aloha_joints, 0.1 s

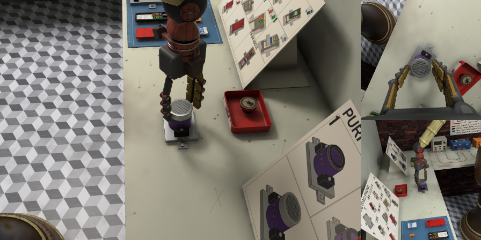R joints -17 31 52 54 0 42 63, 660 195 74, 0 0 -100, 71 70 0, 69. Torso joints 380. Camera 685 -404 703, -3 66 -75, 100 7 2
[-0.299, 0.550, 0.915, 0.939, -0.002, 0.733, 1.091, 0.52, 0.380]

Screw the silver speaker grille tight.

[-0.300, 0.551, 0.909, 0.947, -0.004, 0.730, 0.657, 0.52, 0.380]
